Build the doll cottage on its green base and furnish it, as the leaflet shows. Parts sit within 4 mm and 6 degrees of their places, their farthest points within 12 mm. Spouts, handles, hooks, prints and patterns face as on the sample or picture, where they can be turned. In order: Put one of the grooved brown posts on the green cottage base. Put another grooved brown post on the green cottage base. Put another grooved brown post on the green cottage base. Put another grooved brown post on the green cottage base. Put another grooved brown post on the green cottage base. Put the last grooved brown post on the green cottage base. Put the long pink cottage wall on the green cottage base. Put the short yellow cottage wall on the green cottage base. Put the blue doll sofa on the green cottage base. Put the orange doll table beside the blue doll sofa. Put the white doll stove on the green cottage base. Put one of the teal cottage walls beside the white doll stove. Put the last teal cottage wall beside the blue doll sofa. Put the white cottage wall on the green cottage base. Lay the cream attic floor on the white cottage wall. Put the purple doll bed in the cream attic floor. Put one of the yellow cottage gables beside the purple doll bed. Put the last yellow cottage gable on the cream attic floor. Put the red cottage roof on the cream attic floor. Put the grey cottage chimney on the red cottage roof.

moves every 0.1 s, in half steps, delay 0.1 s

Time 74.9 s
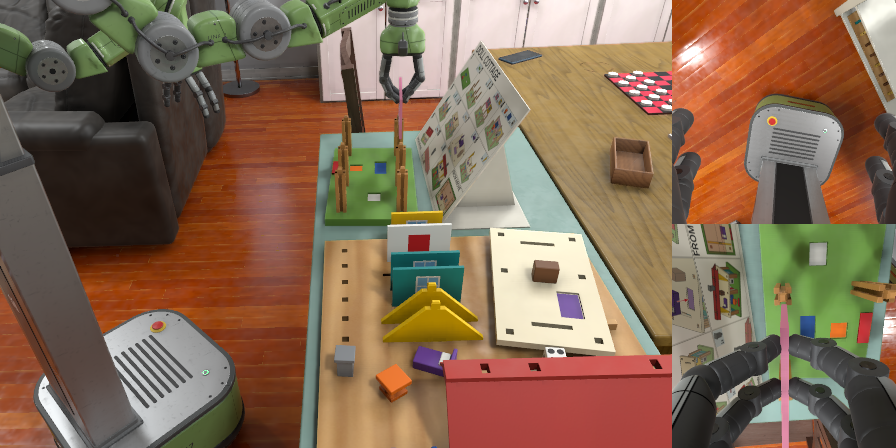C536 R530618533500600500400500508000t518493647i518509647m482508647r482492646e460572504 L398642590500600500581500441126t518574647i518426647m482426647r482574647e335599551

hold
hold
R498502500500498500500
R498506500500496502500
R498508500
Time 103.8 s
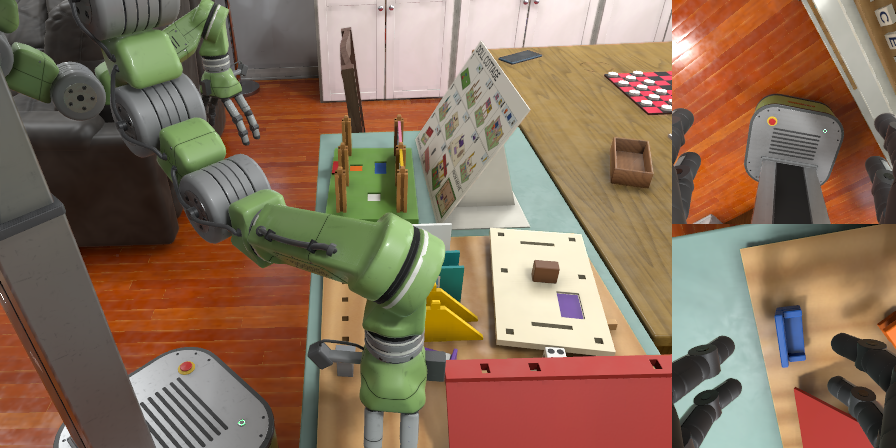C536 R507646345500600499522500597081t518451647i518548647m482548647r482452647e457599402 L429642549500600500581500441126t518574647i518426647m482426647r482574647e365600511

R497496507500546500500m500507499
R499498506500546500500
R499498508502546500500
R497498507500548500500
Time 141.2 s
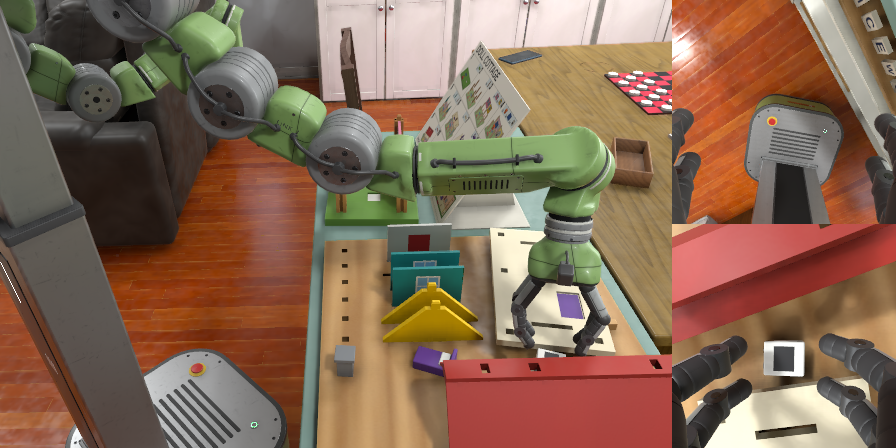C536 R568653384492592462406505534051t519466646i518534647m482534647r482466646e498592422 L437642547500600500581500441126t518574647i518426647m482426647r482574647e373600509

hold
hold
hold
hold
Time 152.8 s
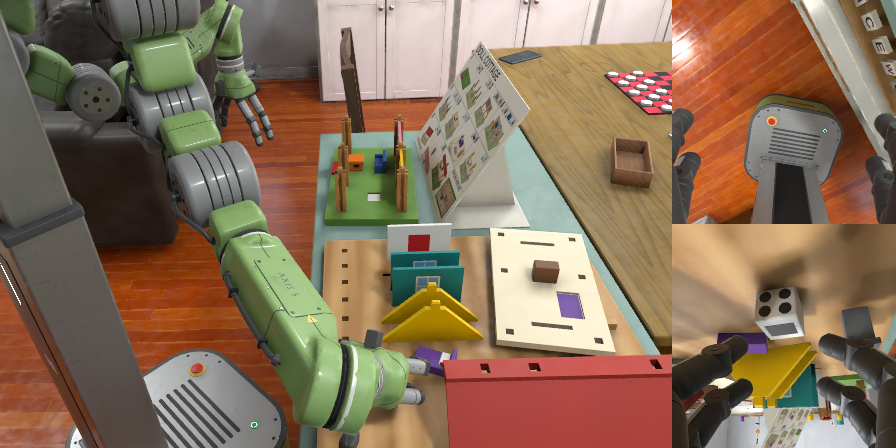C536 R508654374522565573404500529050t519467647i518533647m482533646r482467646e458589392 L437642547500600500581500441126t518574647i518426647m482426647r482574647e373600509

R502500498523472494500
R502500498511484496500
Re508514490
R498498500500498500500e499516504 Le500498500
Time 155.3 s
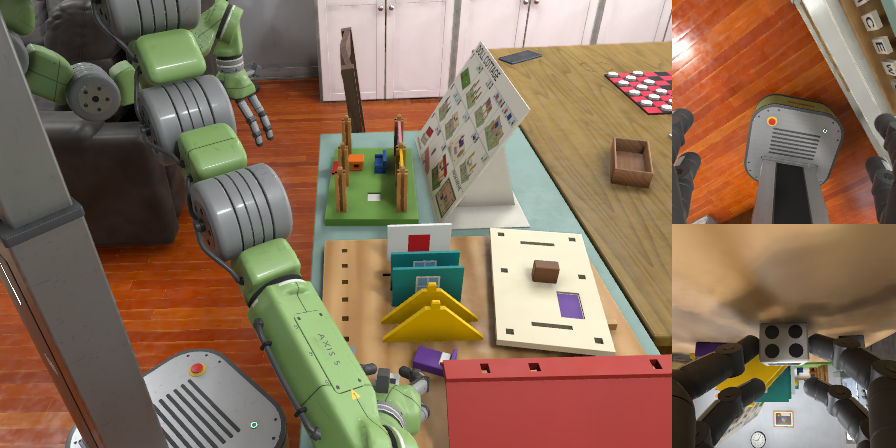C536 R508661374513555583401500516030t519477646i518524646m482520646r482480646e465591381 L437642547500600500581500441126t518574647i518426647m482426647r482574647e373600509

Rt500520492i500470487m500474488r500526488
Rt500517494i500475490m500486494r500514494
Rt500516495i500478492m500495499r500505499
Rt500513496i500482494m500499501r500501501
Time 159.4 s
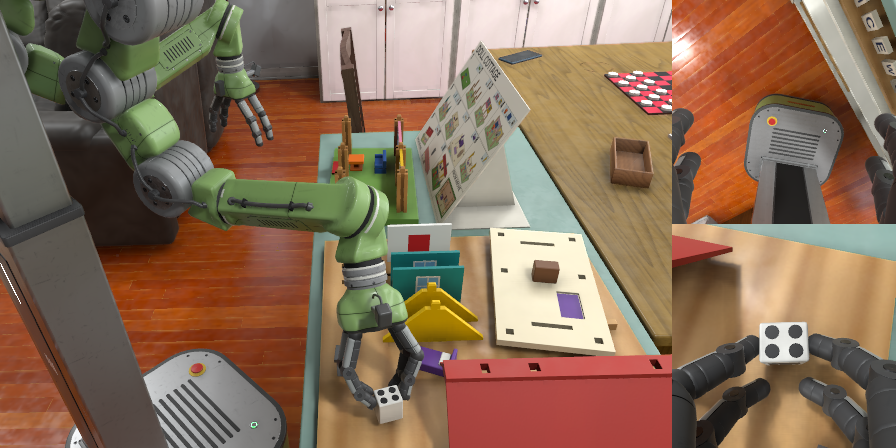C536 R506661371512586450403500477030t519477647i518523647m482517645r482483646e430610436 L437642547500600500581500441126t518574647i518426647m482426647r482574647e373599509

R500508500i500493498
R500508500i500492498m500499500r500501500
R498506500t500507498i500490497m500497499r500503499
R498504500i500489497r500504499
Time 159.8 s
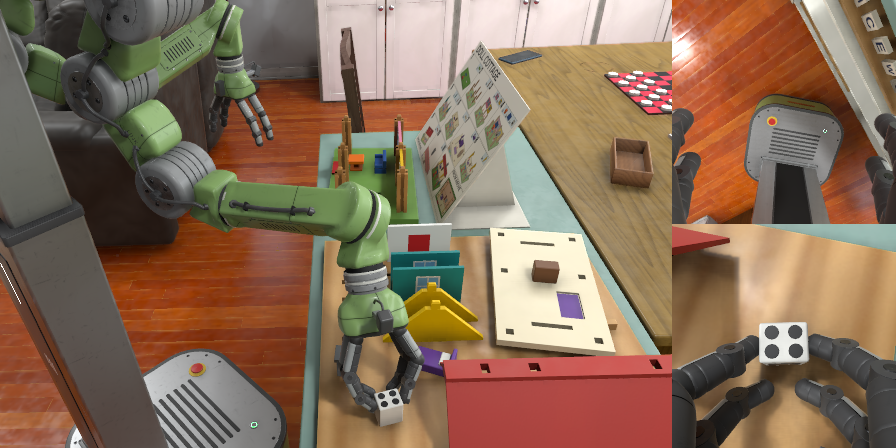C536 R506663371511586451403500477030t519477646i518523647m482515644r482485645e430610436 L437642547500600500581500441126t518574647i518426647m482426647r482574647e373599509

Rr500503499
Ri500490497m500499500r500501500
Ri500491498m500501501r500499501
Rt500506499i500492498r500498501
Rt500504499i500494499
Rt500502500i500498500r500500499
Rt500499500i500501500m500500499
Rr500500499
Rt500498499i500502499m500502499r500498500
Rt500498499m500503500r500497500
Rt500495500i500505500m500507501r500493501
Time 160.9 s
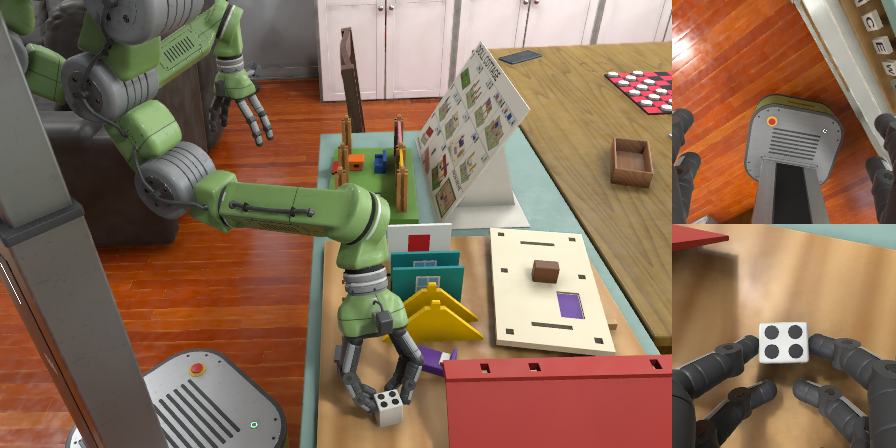C536 R507663371511586451403500477034t519475646i518525646m482515644r482485644e430610436 L437642547500600500581500441126t518574647i518426647m482426647r482574647e373600509

Rt500494500i500506500m500512502r500487502
Ri500504500m500512502r500488502
Rt500498500i500502500m500509502r500491502
Rm500505501r500495501
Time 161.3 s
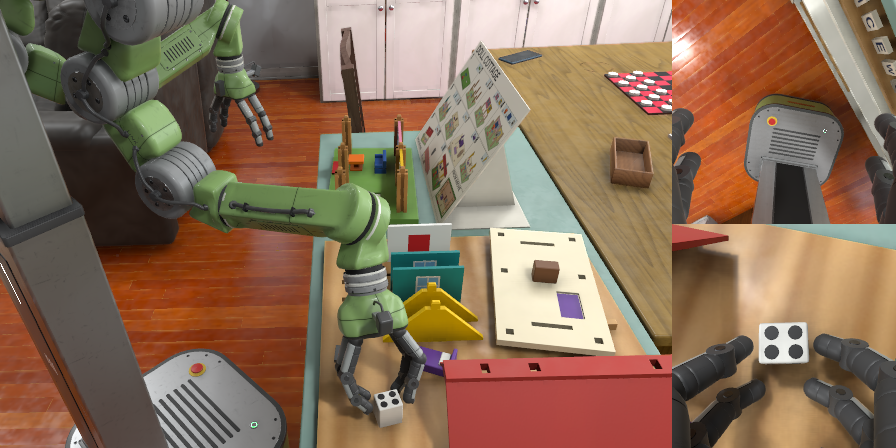C536 R507663371511586451403500477045t519470646i518530646m482526646r482474646e430610436 L437642547500600500581500441126t518574647i518426647m482426647r482574647e373599509

hold
Rm500502500r500498500
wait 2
R498498498507500503500
R498496498517500503500
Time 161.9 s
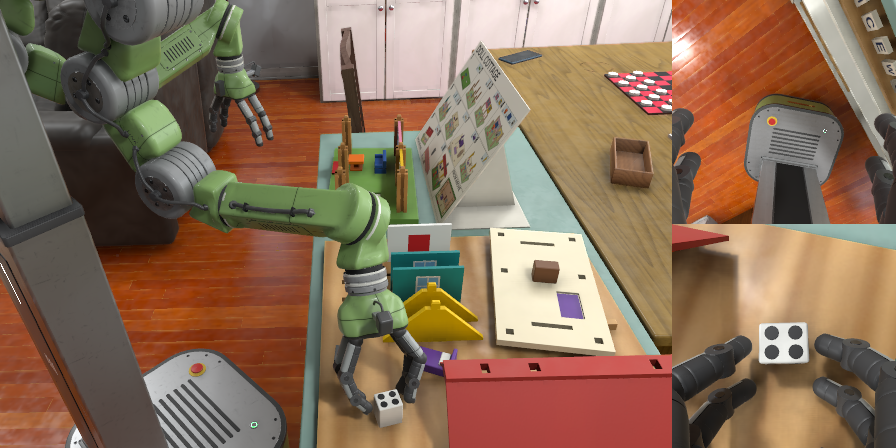C536 R506663371511587451403500477045t519470646i518530646m482530646r482470646e431610436 L437642547500600500581500441126t518574647i518426647m482426647r482574647e373599509

R499494496532500506500
R499494494545500510500
R501494492551500511500
R501494492549500512500
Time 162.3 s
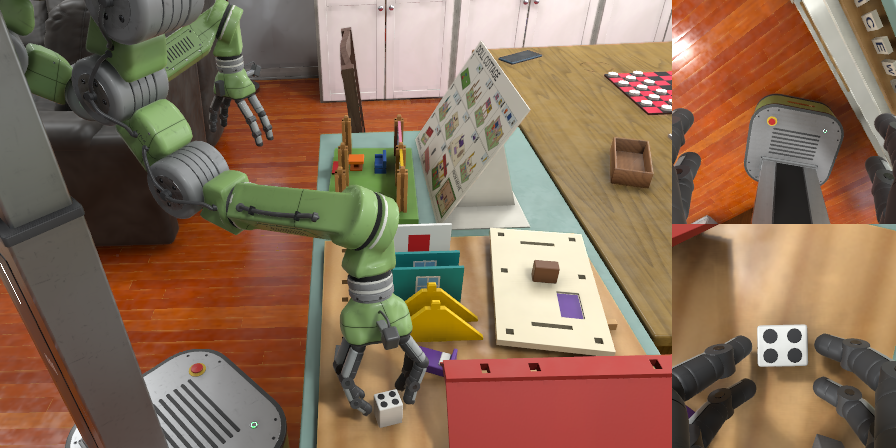C536 R506663371506597476403500477045t519470646i518530646m482530646r482470646e441607429 L437642547500600500581500441126t518574647i518426647m482426647r482574647e373600509

R501492494536500510500
R499494496521500504500
R498496498511500502500
hold
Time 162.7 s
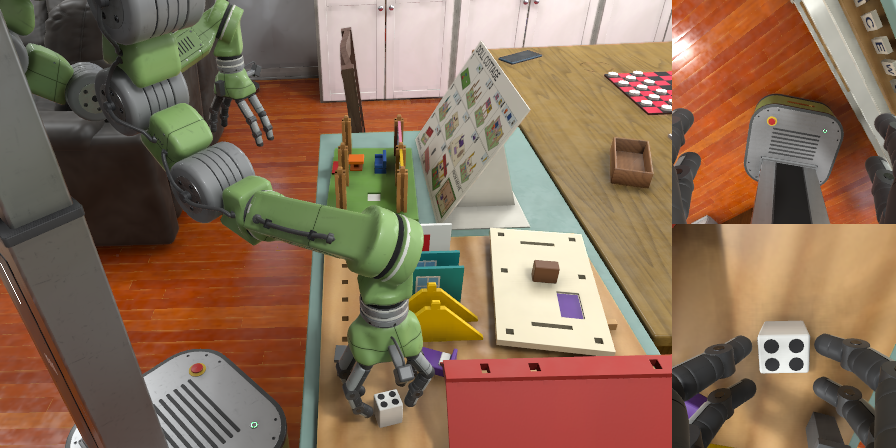C536 R507662371500600499403500477045t519470646i518530646m482530646r482470646e449604422 L437642547500600500581500441126t518574647i518426647m482426647r482574647e373600509

hold
hold
Rt500502500i500498500m500498500r500502500
R498500500500502500500t500505500i500496500m500496500r500504500
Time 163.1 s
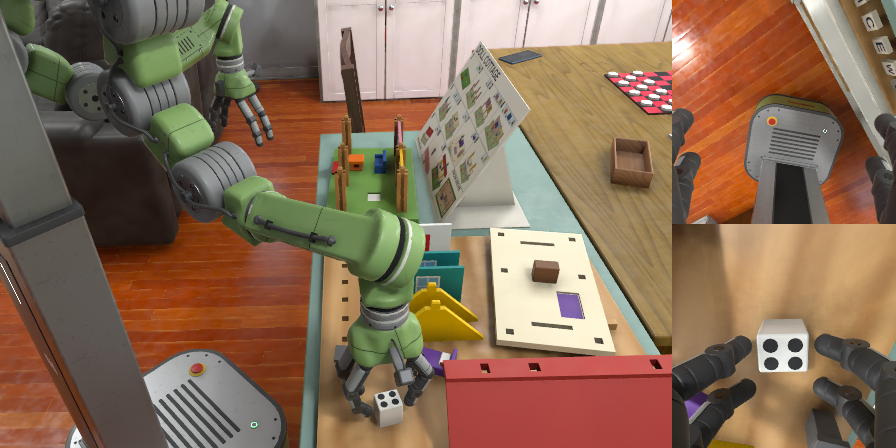C536 R507662371500600500403500477044t519470646i518530646m482530646r482470646e449604421 L437642547500600500581500441126t518574647i518426647m482426647r482574647e373599509

Ri500496500m500496500r500504500
Rt500504500i500496500m500496500r500504500
Rt500504500i500496500m500496500r500504500
Rt500504500i500496500m500496500r500504500
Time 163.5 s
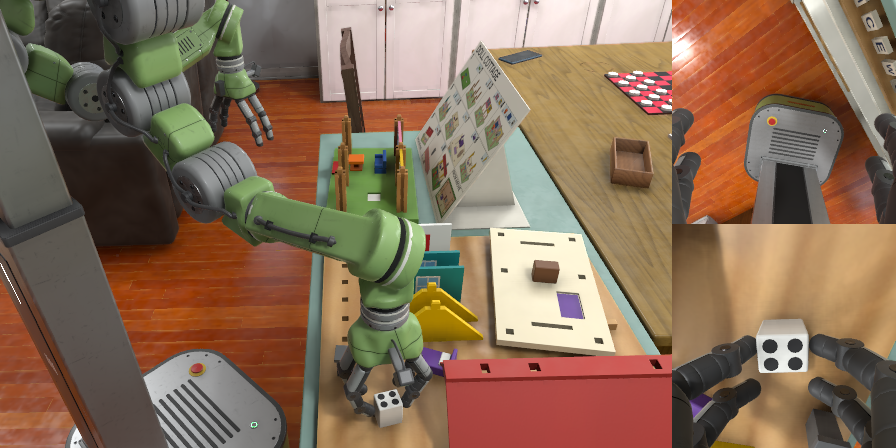C536 R507662371500600500403500478034t519476646i518525646m482525646r482475646e449604422 L437642547500600500581500441126t518574647i518426647m482426647r482574647e373599509

Rt500501500i500498500m500498500r500502500
Rt500507498i500489497m500490497r500510497
R498498500t500513496i500481494m500482494r500518494
R498492500t500516494i500477491m500480492r500520492
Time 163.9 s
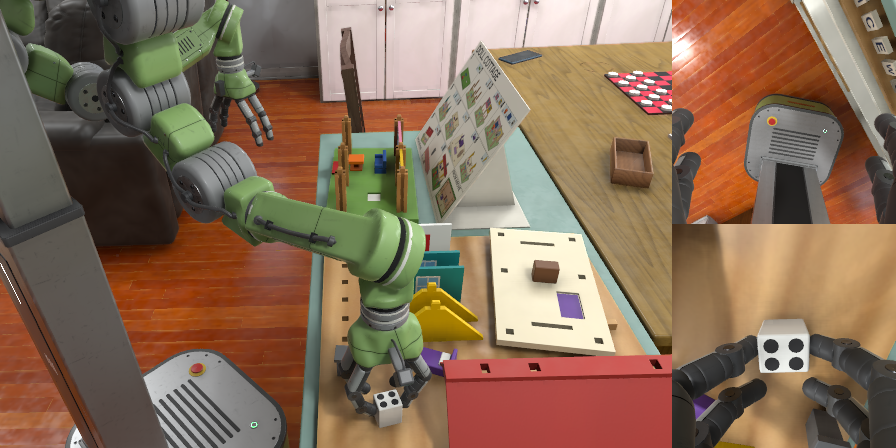C536 R507662371500600500403500478029t519478646i518523646m482516644r482484644e449604422 L437642547500600500581500441126t518574647i518426647m482426647r482574647e373599509

R498484500t500514494i500480492m500488495r500512495
R501464508500498498500t500513496i500482494m500497500r500503500
R509442519500496498500t500510498i500486497m500504503r500496503
R525424538500490500500t500508499i500489498m500506504r500494504
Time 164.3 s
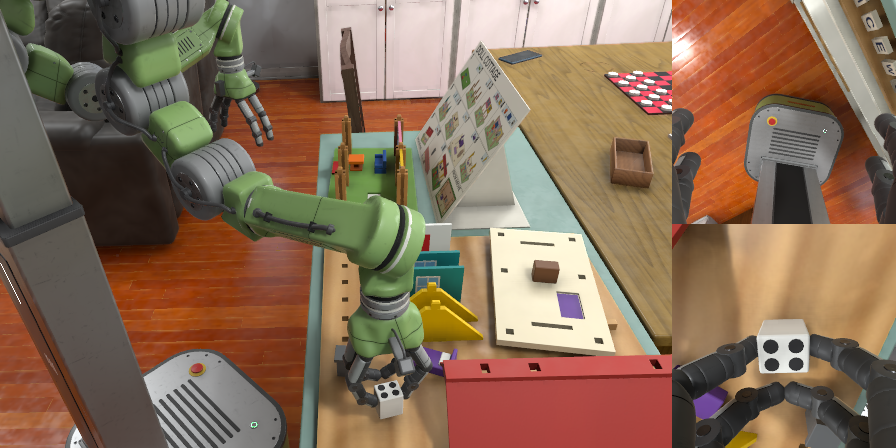C536 R508655373501600499403501476029t519478646i518523646m482508642r482492642e449601422 L437642547500600500581500441126t518574647i518426647m482426647r482574647e373599509

R540414562500484502500t500506498i500492498m500507503r500492503
R552410588500478500500t500505498i500493498m500507502r500493502
R558416605502472500500t500504499i500494499m500506502r500494502
R557432616502470502500t500503499i500495499m500505501r500495501
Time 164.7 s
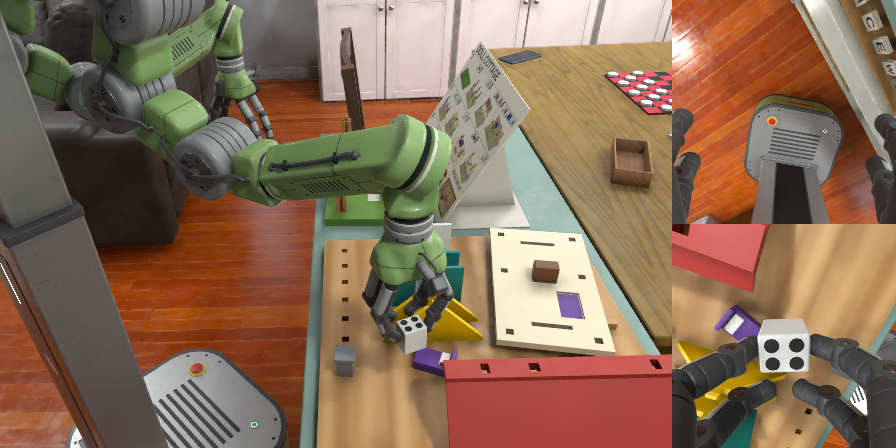C536 R518636390501600499408500461030t519478647i518524647m482515645r482484645e452593425 L437642547500600500581500441126t518574647i518426647m482426647r482574647e373599509

R554450620502468502500i500496499m500504501r500496501
R544470622502468500500t500503499m500503501r500497501
R536488622502468500500i500496499m500503501r500498501
R528498621502468500500m500501500
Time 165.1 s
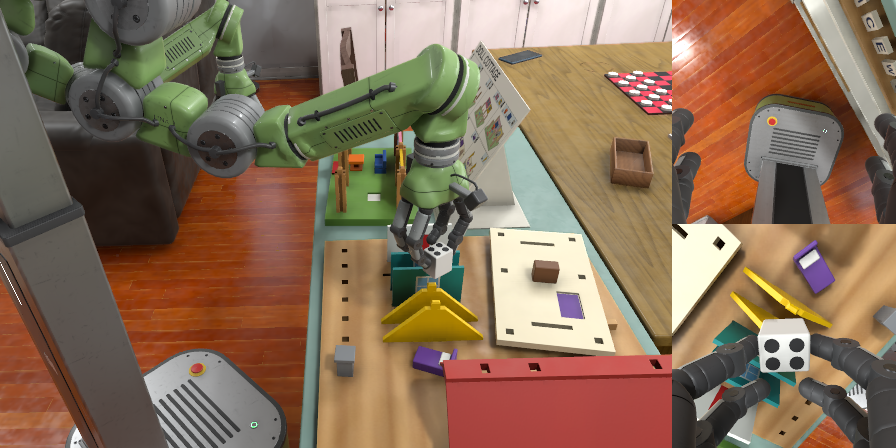C536 R529629416500600499420499441030t519477647i518524647m482520646r482480646e456589430 L437642547500600500581500441126t518574647i518426647m482426647r482574647e373599509

R520498620502470500500
R512498622502470500500
R504500621502468500500
R495500621502468500500i500495498r500501499
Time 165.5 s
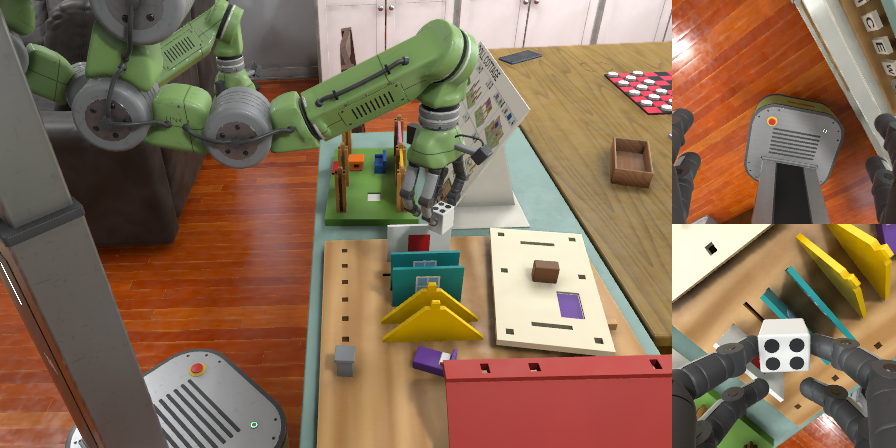C536 R532629443500600499436499423030t519477647i518524647m482520646r482480646e459589436 L437642547500600500581500441126t518574647i518426647m482426647r482574647e373599508

R487500622502468500500m500499500
R479500622502468500500
R471500621502468500500t500505499i500493499m500498500r500502500
R463500621502470500500t500506498i500491498m500496499r500503499
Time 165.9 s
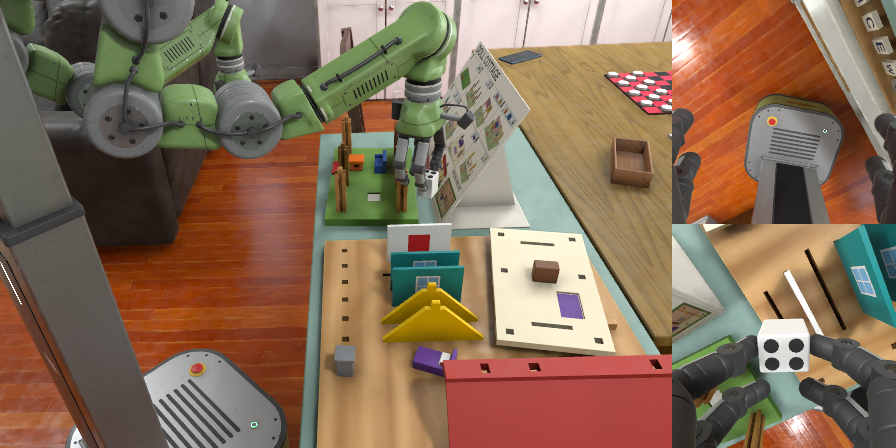C536 R528629469500600499456499410030t519477647i518524646m482519646r482481645e459589443 L437642547500600500581500441126t518574647i518426647m482426647r482574647e373599508

R455500622502470500500r500503499
R447502621502468500500t500505499i500493499m500499500r500501500
R442506618502470500500t500504499i500494498m500502500r500499500
R442520606502472502500t500503500i500495499m500503501r500497501
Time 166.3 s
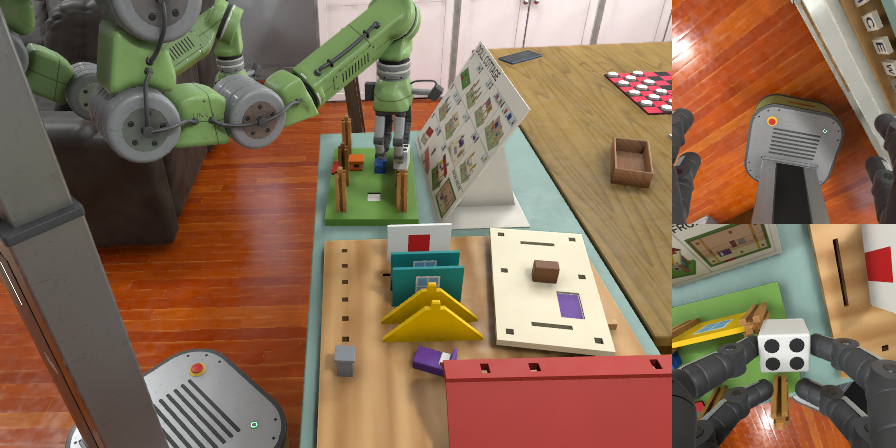C536 R518630496501600499477499403030t519478647i518524647m482517645r482483645e458589451 L437642547500600500581500441126t518574647i518426647m482426647r482574647e373599508

R445538589502476502500m500503501
R459560564502484500500t500503499i500496499m500503501r500497501
R472574538502490500500t500503499i500497499
R485582517
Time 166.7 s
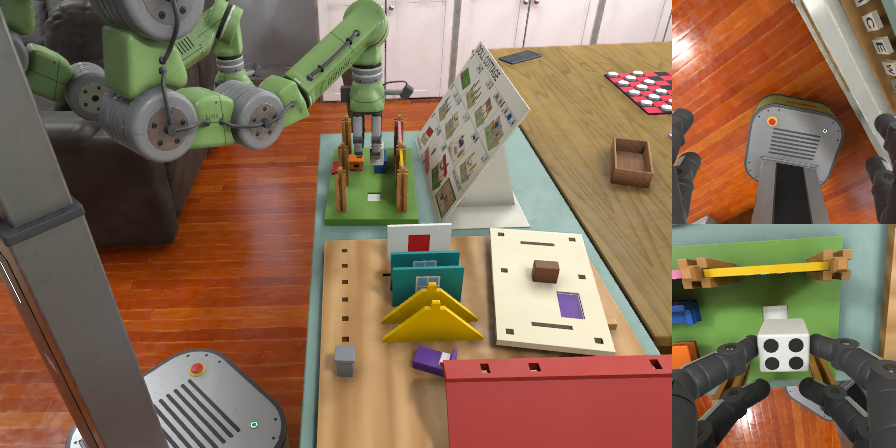C536 R509642510500600498491499400031t519477647i518524647m482520646r482480646e457596456 L437642547500600500581500441126t518574647i518426647m482426647r482574647e373599508

R495584505t500502499r500499500
R500570500m500501500
R500554498r500499500
R500532498t500504499i500494498m500498499r500502499
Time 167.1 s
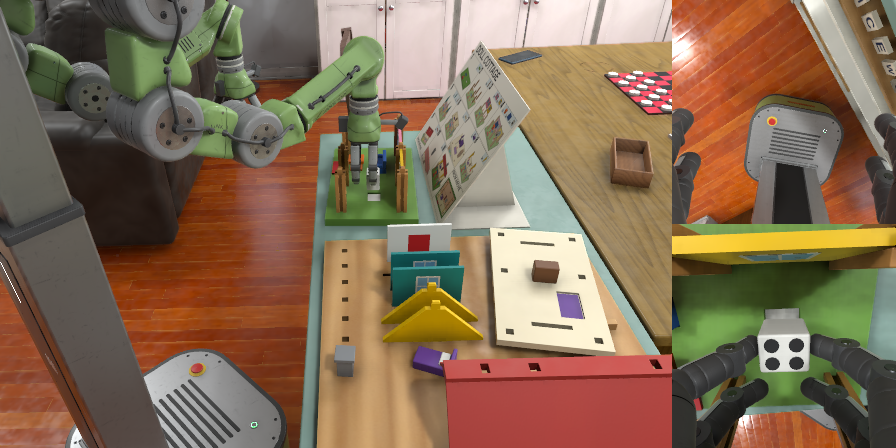C536 R508657511500600499491499400031t519477647i518524647m482521646r482479646e456602456 L437642547500600500581500441126t518574647i518426647m482426647r482574647e373599508

R500516498t500507498i500490497m500494498r500506498
Rt500508498i500489497m500492498r500508498
Ri500489497
Ri500490498m500498499r500502500
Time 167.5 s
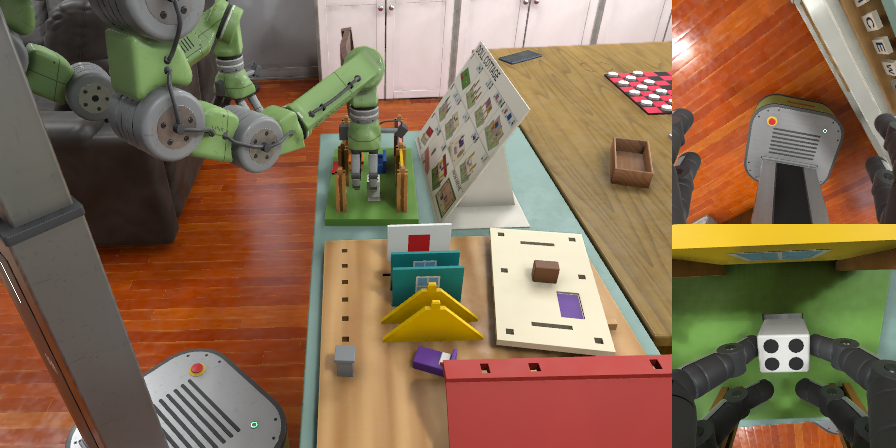C536 R508659511500600499491499400029t519478647i518523646m482514644r482486644e456603455 L437642547500600500581500441126t518574647i518426647m482426647r482574647e373599508

Rt500505499i500492499m500502501r500498501
Rt500504499i500494499m500504501r500496501
Rt500503499m500505501r500495501
R500500498500498500500i500496499m500504501r500495501
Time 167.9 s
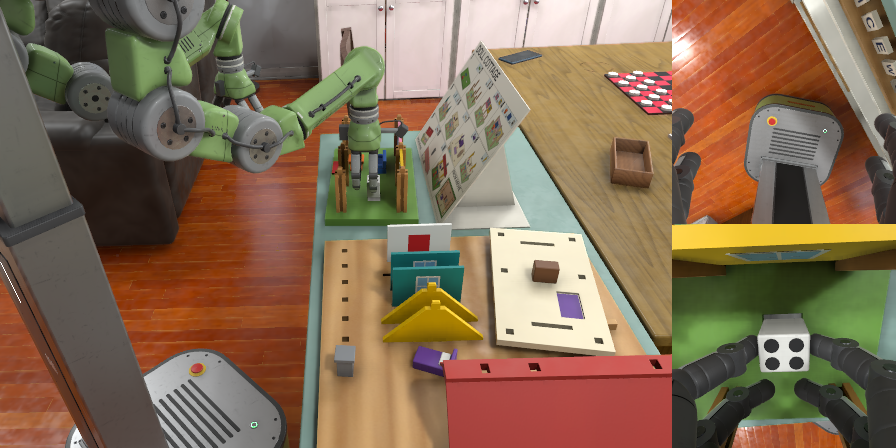C536 R508659511500600499491499400030t519477647i518524647m482517645r482483645e456603455 L437642547500600500581500441126t518574647i518426647m482426647r482574647e373599508

R500502500502498500500t500503499m500504501
R500504500t500503499i500497499
R500508498
R500508498i500495499m500499500
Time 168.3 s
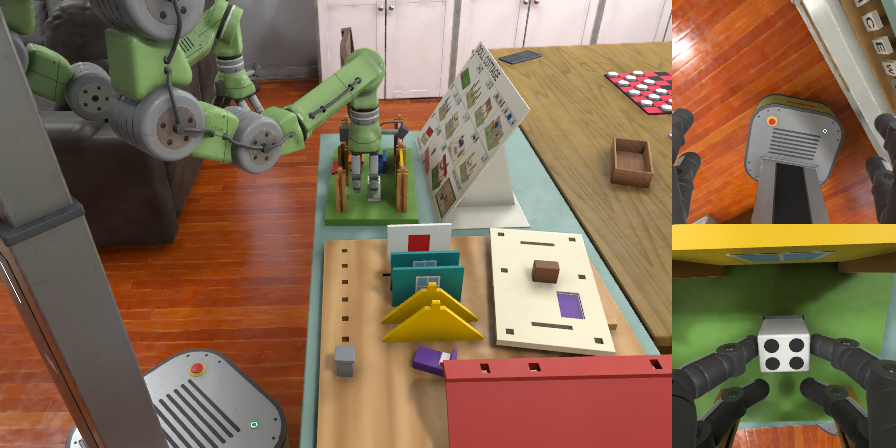C536 R508661511500600500492500400031t519477647i518524647m482520646r482480646e456604455 L437642547500600500581500441126t518574647i518426647m482426647r482574647e373599508

R498506500t500504499i500493498m500498499r500502500
R498506500t500505499i500492498m500497499r500503499
R498506498
R500504498i500493498m500499500r500501500
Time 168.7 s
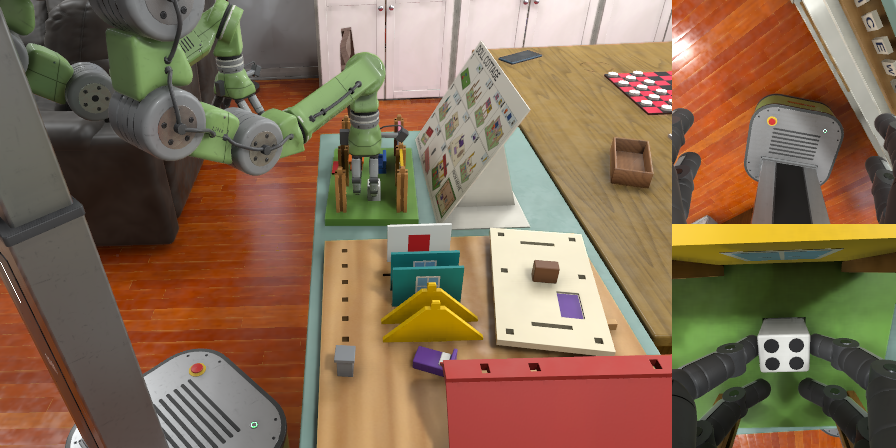C536 R508662511500600500492500400030t519477647i518524647m482518645r482482645e455605455 L437642547500600500581500441126t518574647i518426647m482426647r482574647e373599508

R500502498t500504499i500495499m500501501r500499501
Rt500503499m500502501r500498501
Ri500496499
Rm500502500r500498500
Rt500501500i500498500m500501500r500499500
Rt500501500i500499500m500499500r500501500
Rt500499500i500501500m500499500r500501500
Rt500498500i500502500m500501500r500499500
Rt500498500i500503500m500503500r500497500
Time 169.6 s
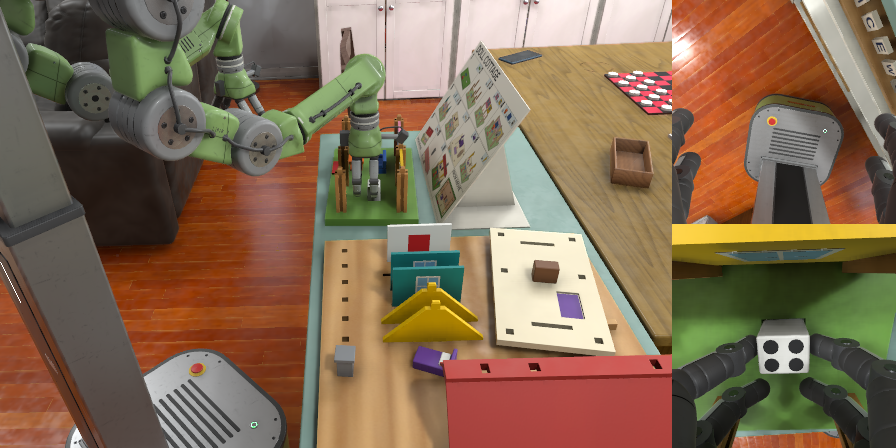C536 R508663511500600500492500400033t519476647i518525647m482519646r482481646e455605455 L437642547500600500581500441126t518574647i518426647m482426647r482574647e373599508

Rt500497500i500503500m500504500r500496500
Rt500493499i500508499m500510500r500490500
Rt500489500i500511500m500514501r500486501
Rt500492500i500508500
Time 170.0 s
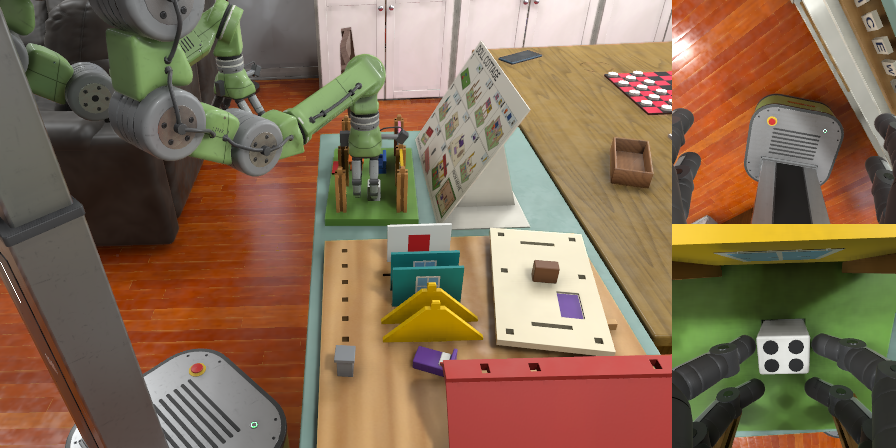C536 R509663511500600500492500400047t519469647i518532647m482528646r482472646e455605455 L437642547500600500581500441126t518574647i518426647m482426647r482574647e373599508

Ri500504500
Rm500503500
Rr500498500
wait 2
R498492500
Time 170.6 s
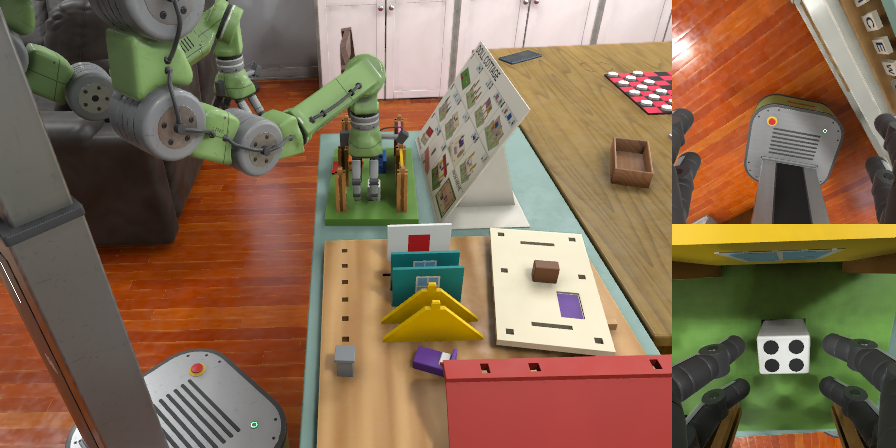C536 R509663511500600500492500400055t519465647i518536647m482536647r482464647e455605455 L437642547500600500581500441126t518574647i518426647m482426647r482574647e373599508

R498482500
R498460498
R498440498
R498426498
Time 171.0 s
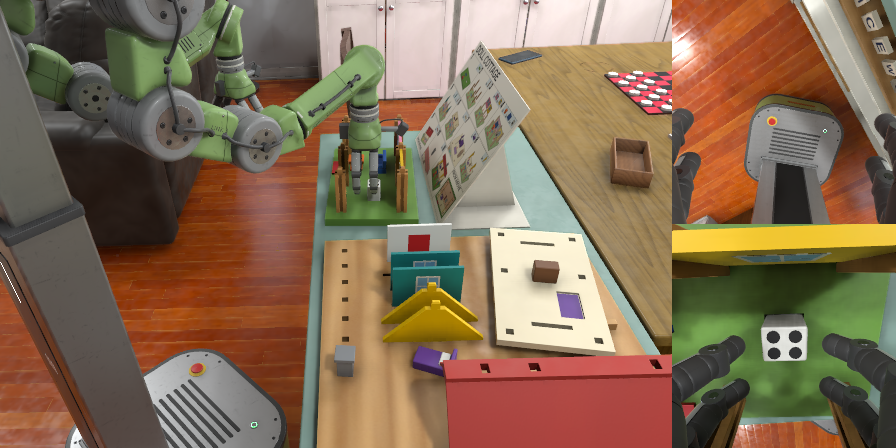C536 R508655511501600500492500400055t519464647i518536647m482536647r482464647e456602455 L437642547500600500581500441126t518574647i518426647m482426647r482574647e373599508

R500420498
R500424498
R498432500
R498452500
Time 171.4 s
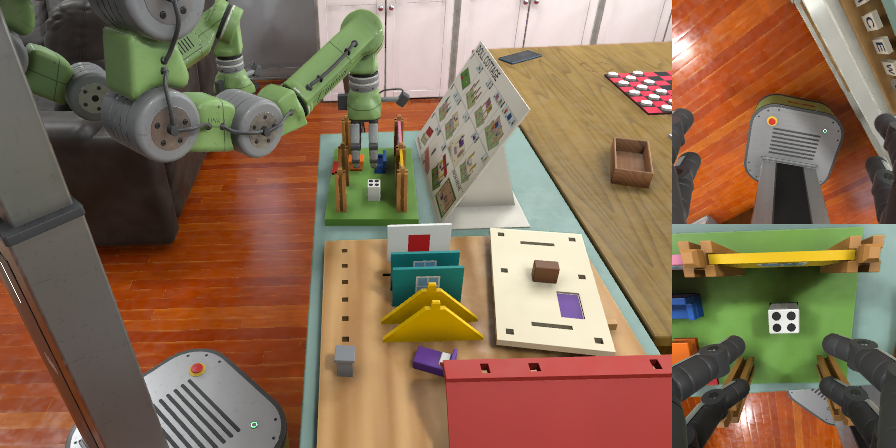C536 R508638511501600501492501400055t519464647i518536647m482536647r482464647e457595456 L437642547500600500581500441126t518574647i518426647m482426647r482574647e373599508

R500476498
R500490498
hold
hold
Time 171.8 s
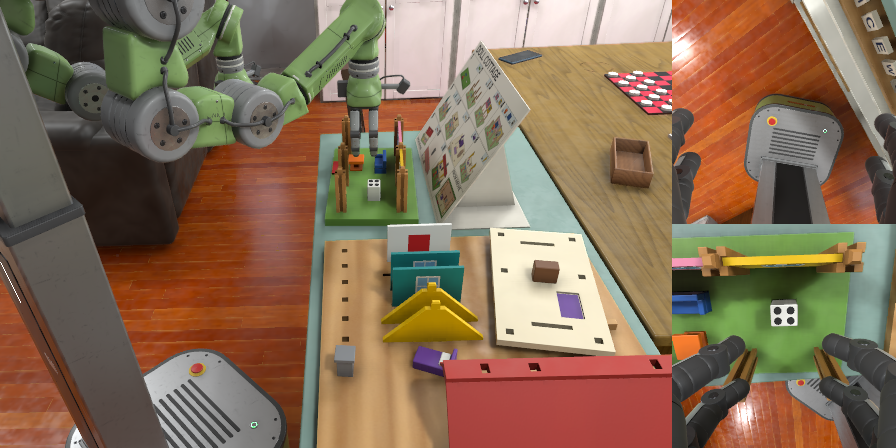C536 R508635511500600500492500400055t519464647i518536647m482536647r482464647e457593457 L437642547500600500581500441126t518574647i518426647m482426647r482574647e373599508

B499501500
B494506500
B487512500
B485515500
B489511500
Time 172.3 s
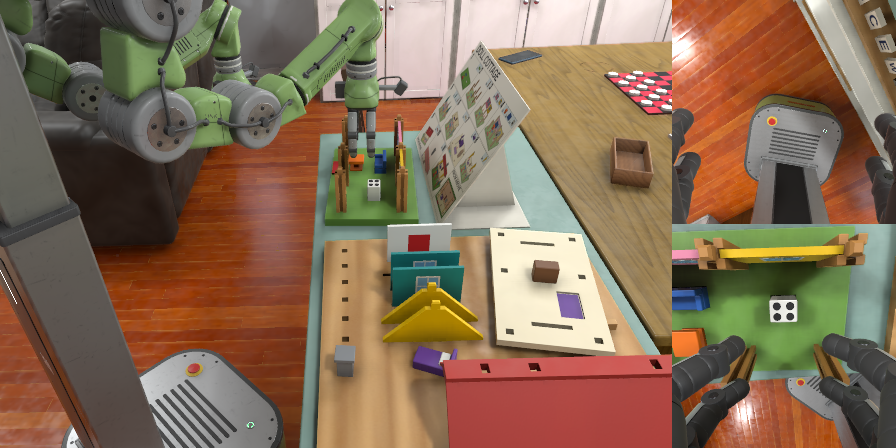C536 R505636511500600500492500400055t519464647i518536647m482536647r482464647e451593457 L433642547500600500581500441126t518574647i518426647m482426647r482574647e367599508

hold
hold
hold
hold
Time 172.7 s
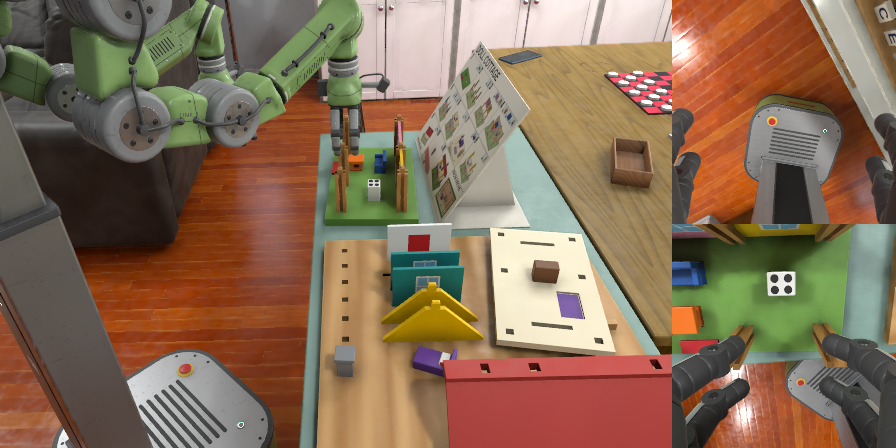C536 R500635511501600500492500400055t519464647i518536647m482536647r482464647e450593457 L428642547500600500581499441126t518574647i518426647m482426647r482574647e366600509

hold
hold
hold
hold
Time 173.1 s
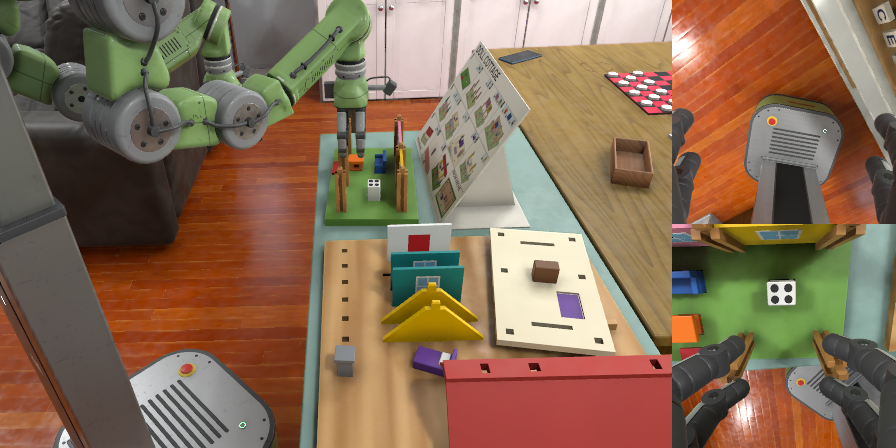C536 R501635511500600500492500400055t519464647i518536647m482536647r482464647e450593457 L429642547500600500581500441126t518574647i518426647m482426647r482574647e365599508

hold
R503500495t500502500i500499500m500499500r500501500
R505498485500500502500t500507500i500493500m500493500r500507500
R512498465501500504500t500513500i500488500m500488500r500512500
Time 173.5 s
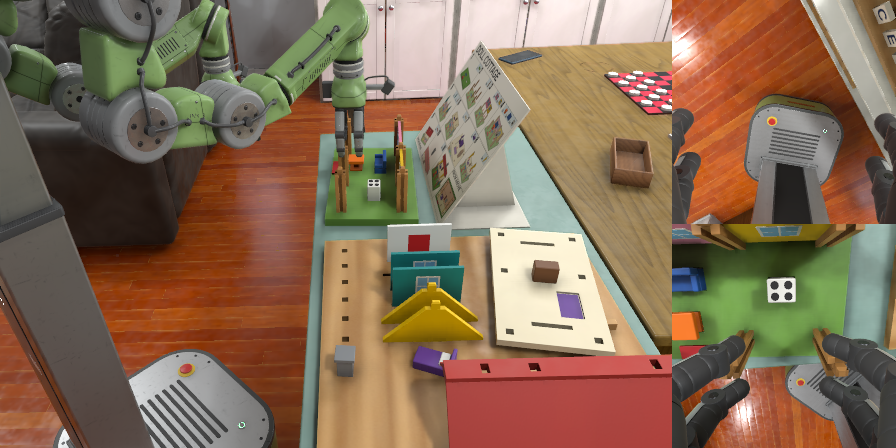C536 R501635511500600500492500400054t519465647i518536647m482535647r482465647e450593456 L429642547500600500581500441126t518574647i518426647m482426647r482574647e366599509

R518498444501498506500t500513500i500488500m500487500r500512500
R530498417501498508500t500513500i500488500m500487500r500513500
R542498395500498510500t500506500i500489500m500494500r500511500
R548500382500498512500t500505500i500495500m500494500r500506500
